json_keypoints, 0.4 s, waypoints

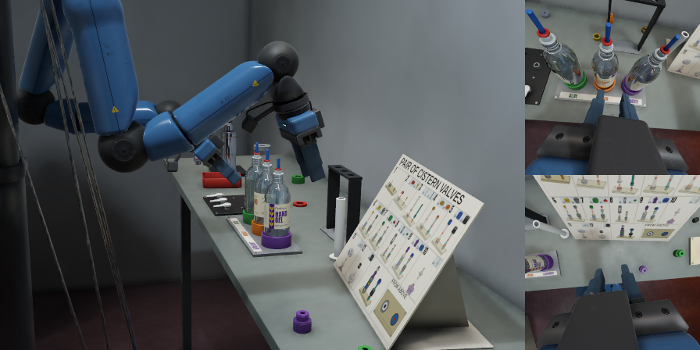R 485 -252 1090, 34 2 -94, 7 -100 0, 32. L 423 167 987, 71 -4 -71, -7 -100 -1, 30. Base. Camera 49 -1483 1383, 26 94 -23, 97 -26 2
{"right": {"points": [444.9, -254.8, 1203.4, 483.5, -225.9, 1090.4, 486.9, -278.2, 1090.4]}, "left": {"points": [338.1, 171.8, 1072.0, 421.1, 141.7, 987.1, 424.5, 191.5, 987.4]}, "base": [0.0, 0.0, 0.000]}

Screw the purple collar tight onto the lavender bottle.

{"right": {"points": [444.9, -251.8, 1204.1, 483.5, -223.3, 1091.1, 486.9, -275.5, 1091.1]}, "left": {"points": [338.0, 174.5, 1071.5, 421.0, 144.2, 986.6, 424.4, 194.0, 986.8]}, "base": [0.0, -69.1, 0.000]}
